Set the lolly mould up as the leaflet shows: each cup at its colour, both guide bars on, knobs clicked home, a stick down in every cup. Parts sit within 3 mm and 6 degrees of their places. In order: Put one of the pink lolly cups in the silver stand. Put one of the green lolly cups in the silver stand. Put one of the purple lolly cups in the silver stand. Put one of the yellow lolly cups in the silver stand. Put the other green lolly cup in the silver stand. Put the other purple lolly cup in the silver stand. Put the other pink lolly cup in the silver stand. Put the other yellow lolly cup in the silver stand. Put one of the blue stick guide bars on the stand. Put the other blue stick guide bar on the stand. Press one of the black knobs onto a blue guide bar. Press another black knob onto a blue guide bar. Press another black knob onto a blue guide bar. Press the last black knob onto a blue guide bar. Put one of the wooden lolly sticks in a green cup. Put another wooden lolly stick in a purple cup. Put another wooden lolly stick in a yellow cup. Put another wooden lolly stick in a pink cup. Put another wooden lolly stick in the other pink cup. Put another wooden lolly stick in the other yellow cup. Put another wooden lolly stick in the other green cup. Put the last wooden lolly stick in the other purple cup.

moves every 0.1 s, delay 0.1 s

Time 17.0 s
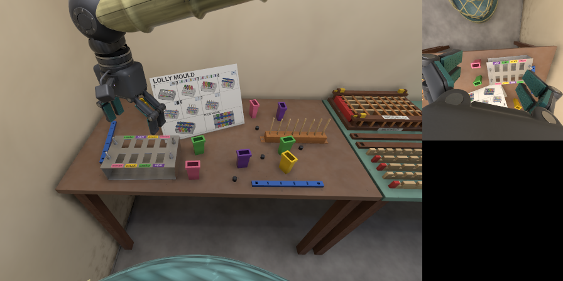C545 R455580350501600500407501537112e569495319

hold
R500497500
R500491500e500491500
R500483500e500482500
R500477499e500478500
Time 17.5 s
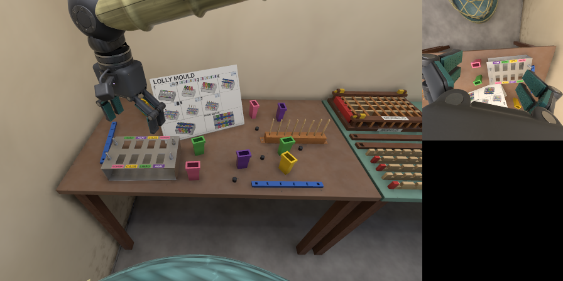C545 R455580350501600500407501537112e569495319

R500474499e501478499
R500475500e500478499
R500479500e500480500
R500481500e500481500
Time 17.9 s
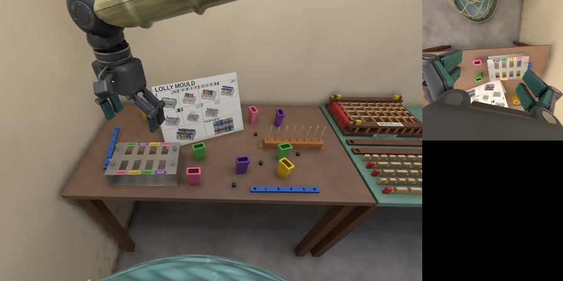C545 R455578350501600500407501537112e569495319

R500482500e500481500
R500485500e499482501
R500492500e499487502
hold
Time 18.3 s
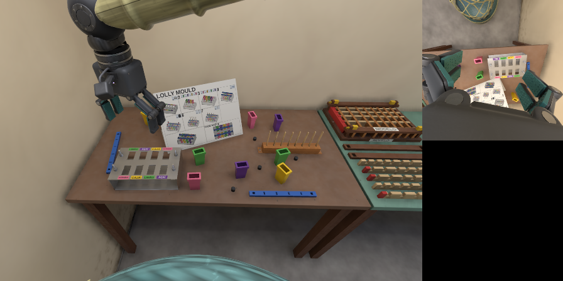C545 R455579350501600500407501537112e569496319

hold
hold
hold
hold
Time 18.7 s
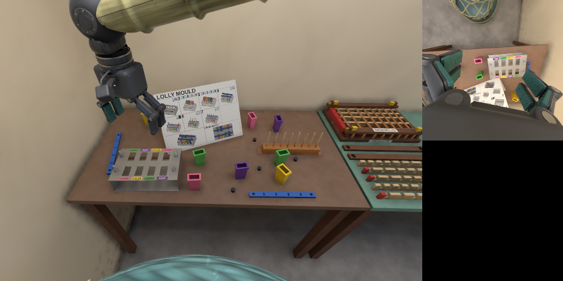C545 R455580350501600500407501537112e569495319

B502500505
B506500518
B512500533
R498501501 B517501547
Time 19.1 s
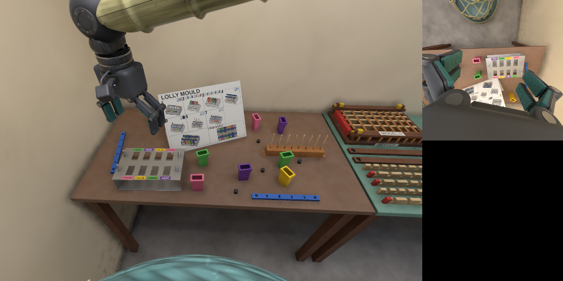C545 R455580350501600500407501537112e569495320

B520501558
R498500500 B522501565
B524502569
B524502568
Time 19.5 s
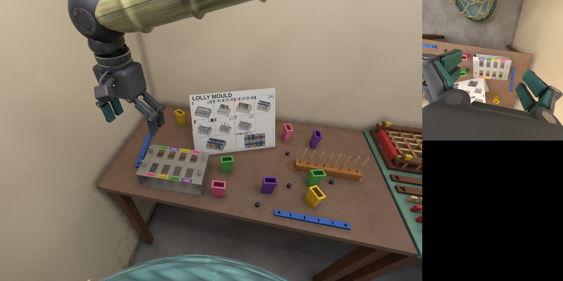C545 R455580349501600500407501537112e571495316

B523501562
B520501553
B515501543
B510501529
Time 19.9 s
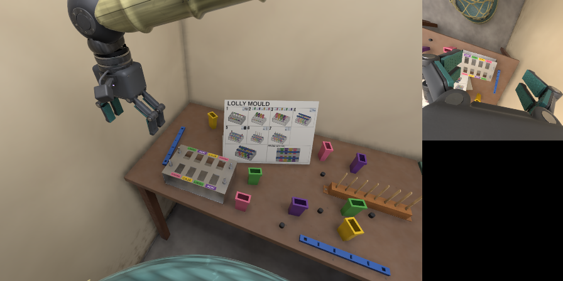C545 R455580349501600500407501537112e568495319

R500499499 B505500513
R502499500
hold
hold
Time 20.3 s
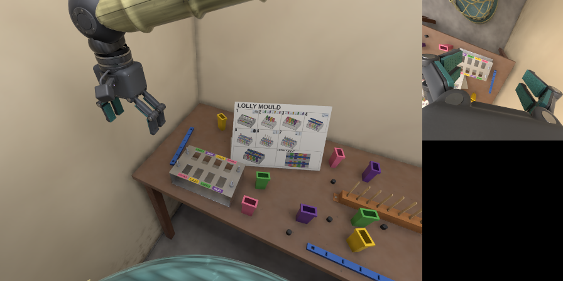C545 R455580350501600500407501537112e569495320

hold
hold
R503502501
R510507504
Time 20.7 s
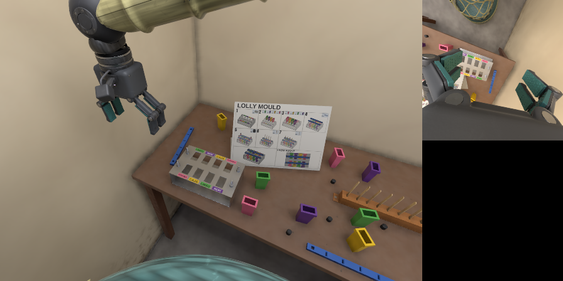C545 R456580350501600500407501537112e569495319

R519514509501501500500e517509504
R529523513e525514506
R538532514501501500500e533520507
R546539514502501499500e539524507
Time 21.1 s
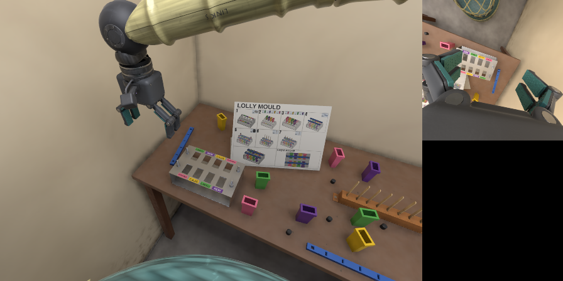C545 R468590355501600501408500538112e580501322

R550545511e543528506
R552550507e546531505
R553552502e546533503
R550552497e544534500
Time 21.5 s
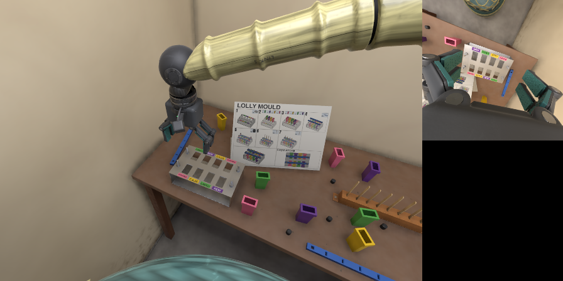C545 R488609358501600502408500538112e595512324

R545550492499500500500e540533498
R538545489e535530497
R531537488499499500500e529525496
R523529488e522520496
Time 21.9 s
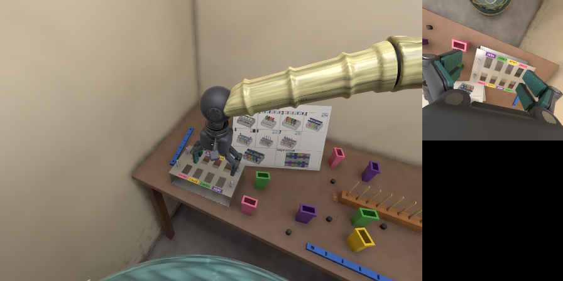C545 R508632354500600501407500538112e616529323

R515519491
R507510495
R502503499500500500500
hold
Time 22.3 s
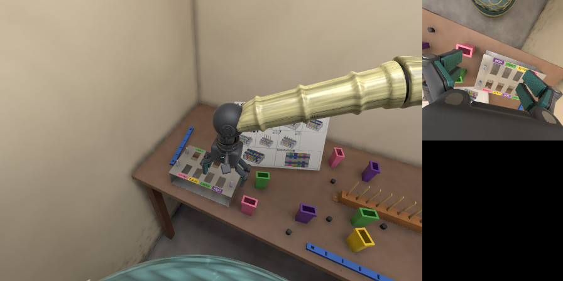C545 R512638351500600500407500537112e619532322

hold
hold
hold
R499499500
R499499500
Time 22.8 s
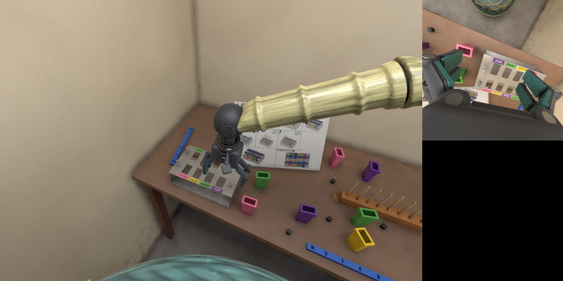C545 R513638351500600500407500537112e620532322

hold
hold
R508500499500500500490
R517503497500500500473
R527514494
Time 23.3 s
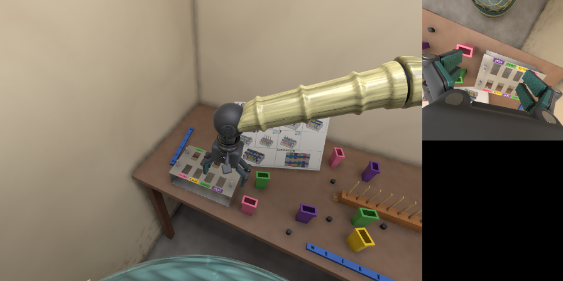C545 R514637351500600500407500537108e621532321

R533524493499500500485
R533529494
R531531494
R526528494
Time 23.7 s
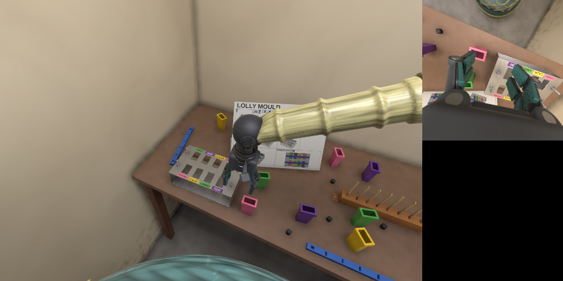C545 R528648348500600499407500537075e633539315

R521524495
R516521497
R511518498e509513497
R506512499
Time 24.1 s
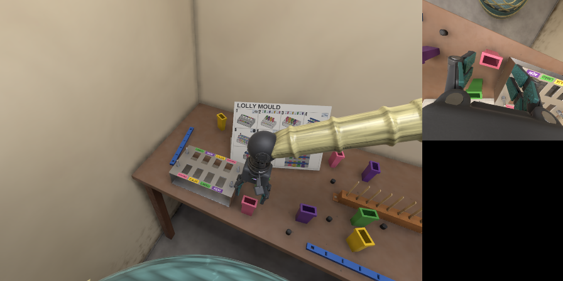C545 R537659347500600499407500537075e639545312

R502508499
hold
R500501500
R500500500500501500500
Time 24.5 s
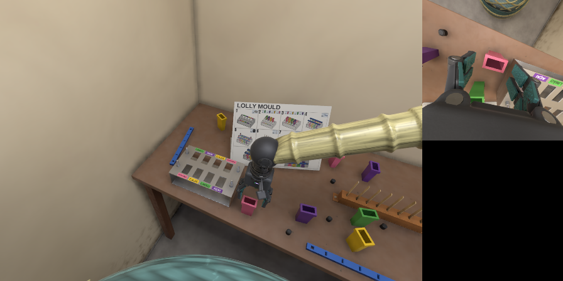C545 R538662346500600499407500537075e639546313

hold
hold
R498506500500500500497
R496513500500500500493
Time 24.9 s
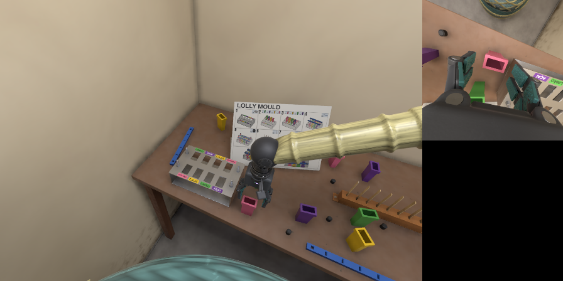C545 R538662346500600499408500538075e639546313

R496515499
R498514500501500500497
R499513500
R499510500
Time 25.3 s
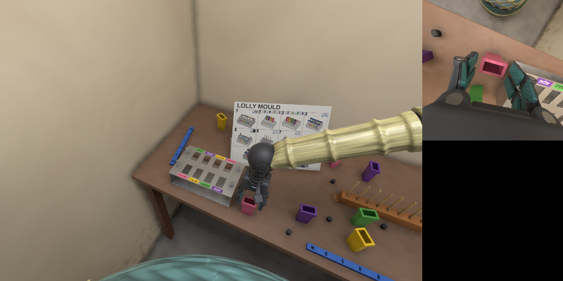C545 R537668346500600500407500538065e637550315

R500505500
hold
hold
R499500500500500500480
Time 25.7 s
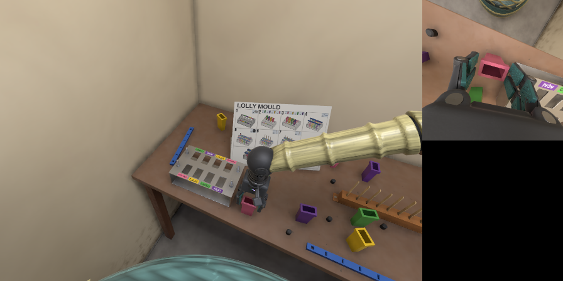C545 R537671346500600500407500538065e637552316

hold
hold
hold
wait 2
R501488501500501500500
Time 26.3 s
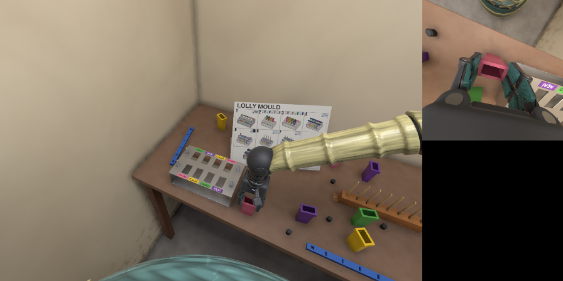C545 R537671346500600500407500538054e637552316

R502475503500503499500
R505466510500509500500
R508464517499514500500e508483488
R510466522499517500500
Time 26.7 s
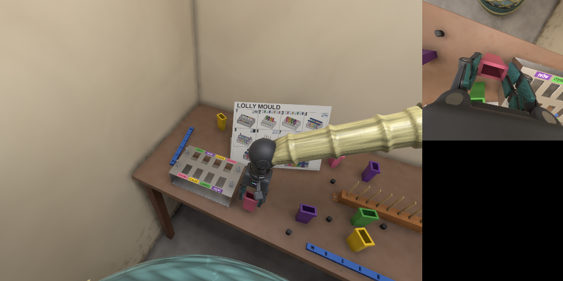C545 R539659349500600500412500547054e639544312

R510472523500518500500
R509474523500519500500
R508475523500519500500
R508476524500518500500
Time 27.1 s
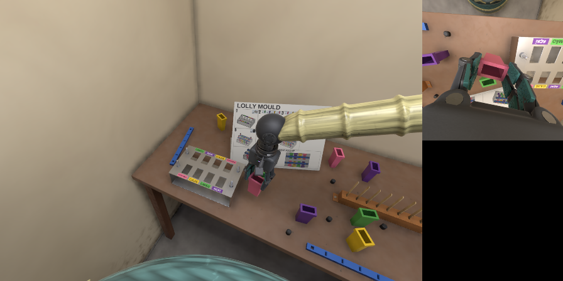C545 R543648358500600500426500567054e640539309

R507478524500518500500
R505482524500518500500
R503486524500518500500
R501489525500518500500
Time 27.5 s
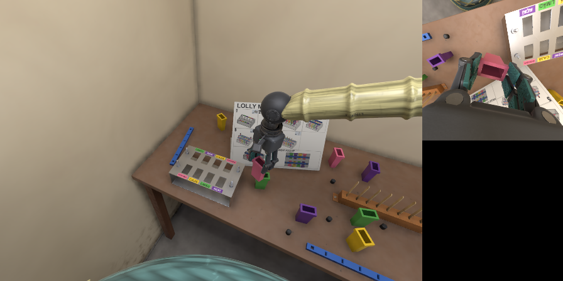C545 R546638370500600499451500587054e638534309

R498490525500519499500
R493490524501519499500
R489491521501518500500
R484492518500518500500
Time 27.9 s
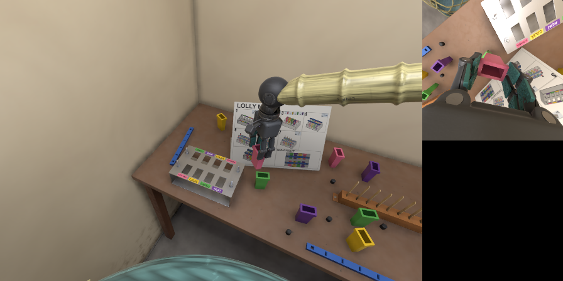C545 R544634381500600500477500597054e632531313

R480492514500518500500
R477495510501518500500
R475498506501518500500
R475502503500518500500
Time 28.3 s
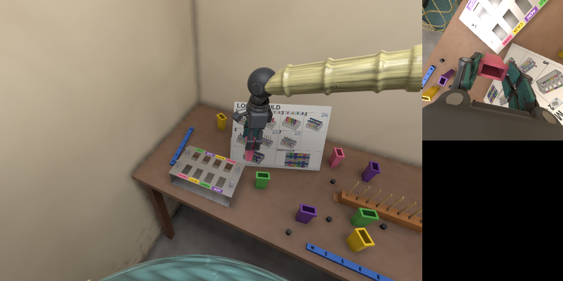C545 R535631386500600500506500600054e623528318

R475507500500518501500
R477517499500517501500
R480526498500515500500
R485529498500512500500
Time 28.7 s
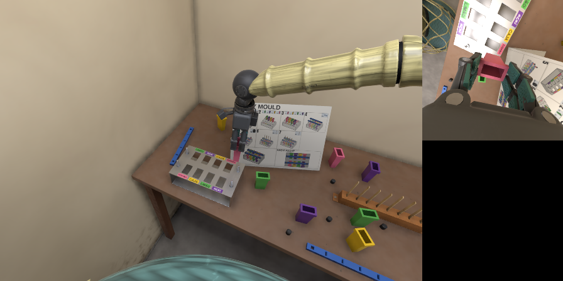C545 R525637387500600500532500595054e614530325

R489525499501508500500
R495518499
R498512499500501501500
R499505499
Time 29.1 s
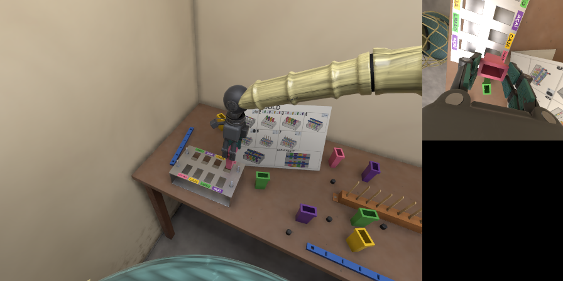C545 R521646386501600500541500591054e610532327

R500501500500500500500
hold
hold
R497510500
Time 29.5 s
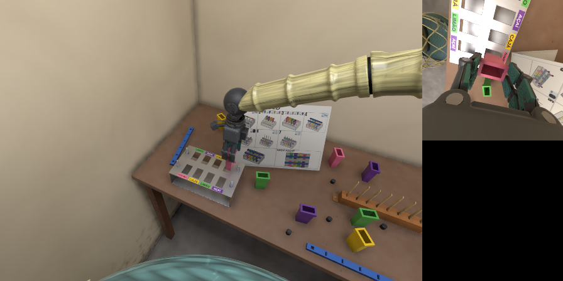C545 R521648386500600500542500591054e611533328

R495522500
R495532501
R498536501
R500531500
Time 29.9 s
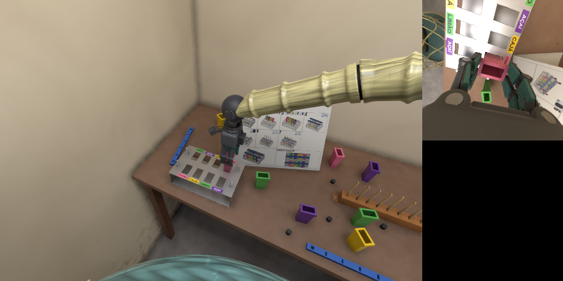C545 R519656386500600500542500591054e608538331

R500523499
R500517499
R500513500
R500507500500501500500
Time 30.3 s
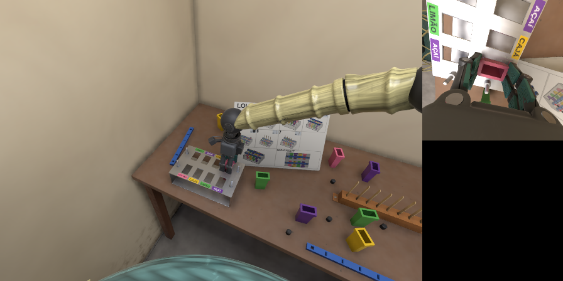C545 R519668386500600500541500591054e606546334

hold
hold
R500501499500500500510
R500501500500500500506
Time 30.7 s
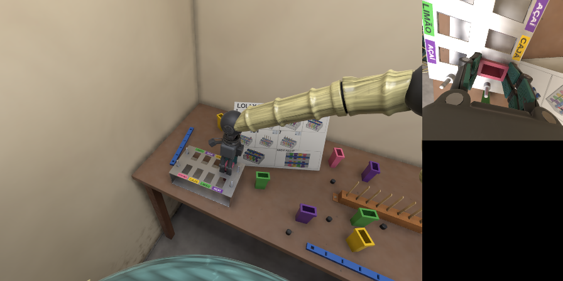C545 R519669386500600500542500591054e606546334

hold
hold
R499498499
R499489499
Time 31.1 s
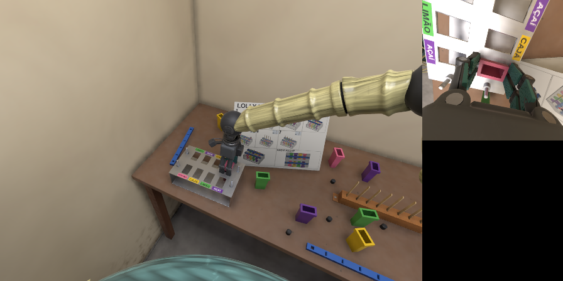C545 R519669386500600500542500591061e606546334

R502480499500499500500
R513474496500496500500
R525475492500494500495
R537482490500491500500
